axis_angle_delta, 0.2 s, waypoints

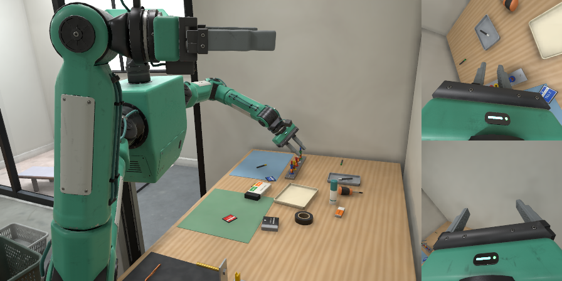R 484 -532 634, 96 27 -7, 27 -96 -5, 110. L 563 445 131, 67 3 -74, -62 -52 -59, 27. Base. Camera 532 -966 641, -24 92 -31, 97 24 -6

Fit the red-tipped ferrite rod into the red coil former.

right position: 0.0 0.0 0.0
left position: -2.5 0.5 0.0; rotation: -0.72 -0.02 0.69 18.8
base: 0.0 0.0 0.0
